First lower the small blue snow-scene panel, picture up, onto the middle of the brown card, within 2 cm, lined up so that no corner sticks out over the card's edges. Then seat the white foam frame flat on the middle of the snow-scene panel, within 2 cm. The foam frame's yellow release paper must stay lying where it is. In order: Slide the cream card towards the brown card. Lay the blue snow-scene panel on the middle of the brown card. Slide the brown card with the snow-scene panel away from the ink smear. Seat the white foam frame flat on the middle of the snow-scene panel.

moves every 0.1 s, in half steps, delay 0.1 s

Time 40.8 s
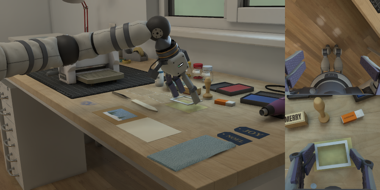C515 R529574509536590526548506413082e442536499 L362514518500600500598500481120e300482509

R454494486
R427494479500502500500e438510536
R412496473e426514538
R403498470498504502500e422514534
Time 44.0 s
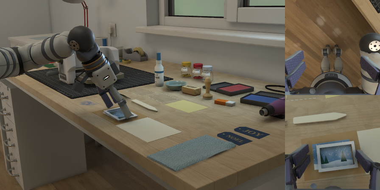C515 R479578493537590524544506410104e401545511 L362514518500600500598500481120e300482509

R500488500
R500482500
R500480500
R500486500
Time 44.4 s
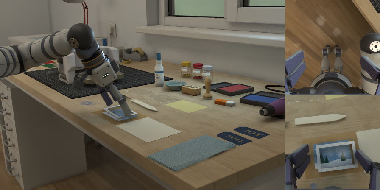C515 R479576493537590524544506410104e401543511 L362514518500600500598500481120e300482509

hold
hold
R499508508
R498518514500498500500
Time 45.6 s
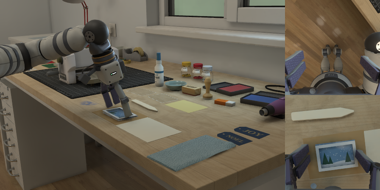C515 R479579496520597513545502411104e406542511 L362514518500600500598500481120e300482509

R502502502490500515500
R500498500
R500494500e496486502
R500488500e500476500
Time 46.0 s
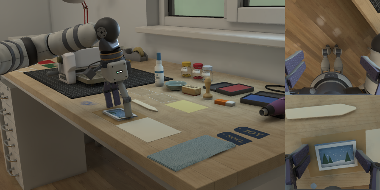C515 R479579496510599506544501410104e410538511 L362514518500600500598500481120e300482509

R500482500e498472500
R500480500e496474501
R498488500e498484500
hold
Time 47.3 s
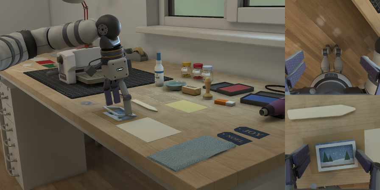C515 R479579496507600504544501410104e411533511 L362514518500600500598500481120e300482509

R502510500488500518500e526478495
R500504502487500522500e531468492
R500500502487500524500e537468489
R502494502489500524500e544460484
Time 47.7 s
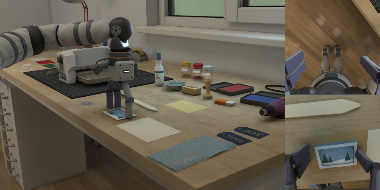C515 R480580496494600496544499410104e416529510 L362514518500600500598500481120e300482509

R502496500493500521500
R500498500498500514500e525478491
hold
R500494500500500500500
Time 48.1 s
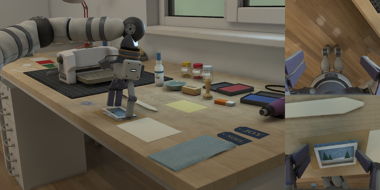C515 R480580496481598491544501410104e423523507 L362514518500600500598500481120e300482509

R500488500e496486499
R500484500e498478496
R500482500e499472494
R500488500
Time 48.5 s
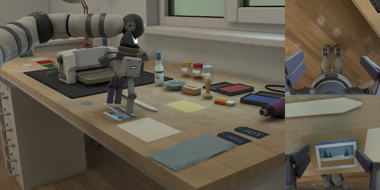C515 R480577496481598491544500410104e423520506 L362514518500600500598500481120e300482509

hold
hold
hold
R500498500507500489500
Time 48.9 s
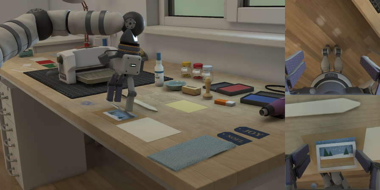C515 R480576496481598491544500410104e423518506 L362514518500600500598500481120e300482509

R498498498511500478500
R496498499517500472500
R498500498518500469500
R498500498518502467500e445496509
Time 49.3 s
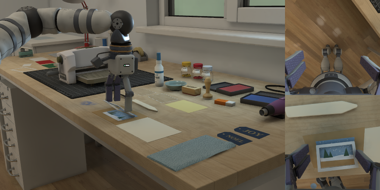C515 R479576496496600501545502410104e416516507 L362514518500600500598500481120e300482509

R496500497518502467500
R496500499520502465500
R496502499520500467500e446510507
R496504497518500467500
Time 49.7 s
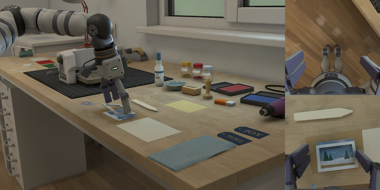C515 R479576496520597515544505410104e405515509 L362514518500600500598500481120e300482509

R496504497516502470500
R498502496509502479500
R500500498503500492500
hold
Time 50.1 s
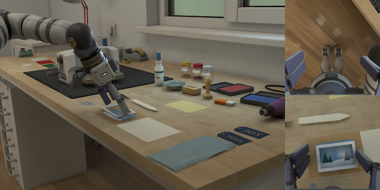C515 R478576495537590524545505411104e396518509 L362514518500600500598500481120e300482509

hold
R498502500500500500468
hold
R498502500
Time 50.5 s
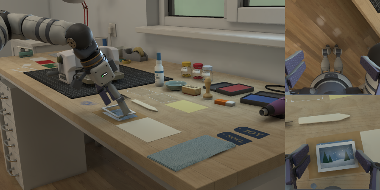C515 R478577495537590524545505411104e396518509 L362514518500600500598500481120e300482509

hold
hold
hold
hold
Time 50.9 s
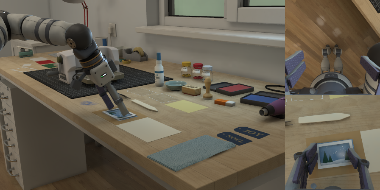C515 R478577495537590524545505411072e395518509 L362514518500600500598500481120e300482509

hold
R500492500
R500486500
R500478500
R500478500e499474492
R500484500
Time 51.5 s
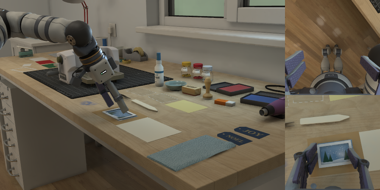C515 R478574495537590524545505411072e395516509 L362514518500600500598500481120e300482509

R500494500
hold
hold
Re501488496
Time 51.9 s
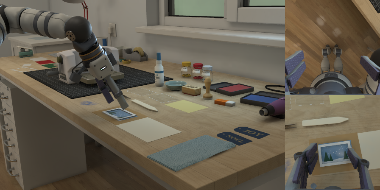C515 R478572495537590524545505411072e395514508 L362514518500600500598500481120e300482509

Re501476492
Re502466488
R498486500500500502540e498452482
R494460497500500502540e489446477
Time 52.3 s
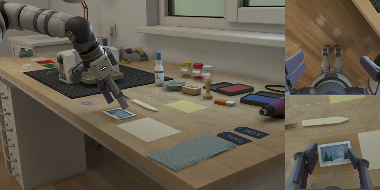C515 R478572495537590524545505411072e395510507 L362514518500600500598500481120e300482509

R489436493500500500540
R487424490500500500540
R485428490500502500531e473442463
R485436490e473412435
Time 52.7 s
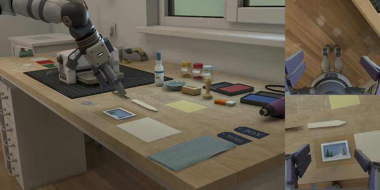C515 R476561494537590525545506411111e392499502 L362514518500600500598500481120e300482509

R489450493e479412428
R496474497e492452457
hold
hold
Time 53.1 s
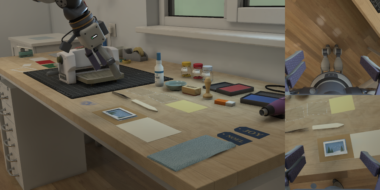C515 R474551492537590524544506411120e387485490 L362514518500600500598500481120e300482509

hold
hold
hold
hold
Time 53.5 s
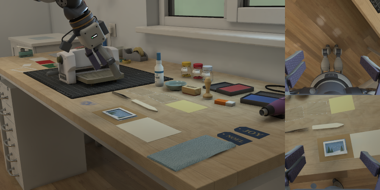C515 R474551492537590524544506411120e387485490 L362514518500600500598500481120e300482509

hold
hold
hold
hold
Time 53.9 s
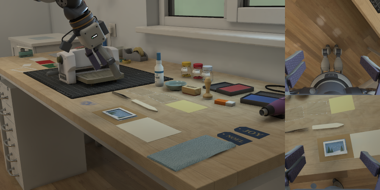C515 R474551492537590524544506411120e387485490 L362514518500600500598500481120e300482509

done
